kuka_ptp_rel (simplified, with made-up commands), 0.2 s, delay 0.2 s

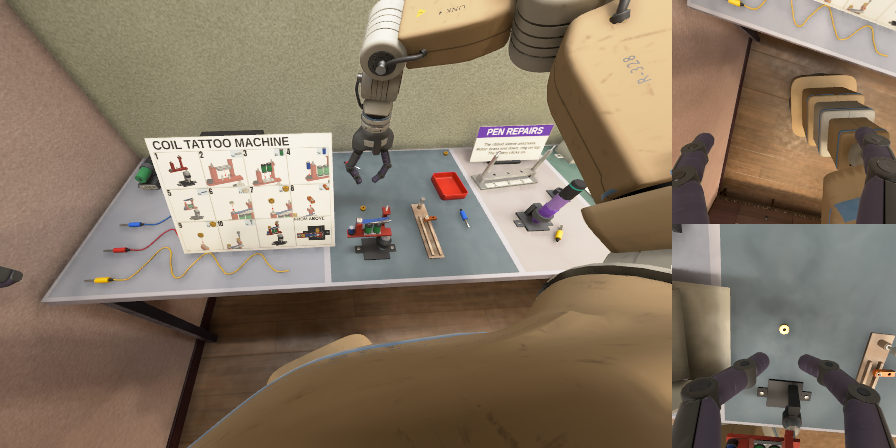R joints 115 22 -128 78 -66 27 -110, 471 -277 950, 0 0 -100, -26 -97 0, 26, tips 0 -22 146, 0 21 147. L joints 163 38 -124 119 -82 54 -113, 283 299 1166, 0 0 -100, 0 -100 0, 126, tips 0 75 146, 0 -74 147. Torso joints 497. Base. Camera 90 -28 1357, 55 -23 -81, -38 -92 0

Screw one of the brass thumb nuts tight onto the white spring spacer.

R: PTP_REL {A1 -4.31, A2 0.46, A3 2.47, A4 -1.60, A5 -0.50, A6 -3.38, A7 -1.25}
L: PTP_REL {A1 -0.16, A2 0.12, A3 0.04, A4 0.22, A5 0.18, A6 -0.19, A7 0.27}
SET_torso({t1 1.2})
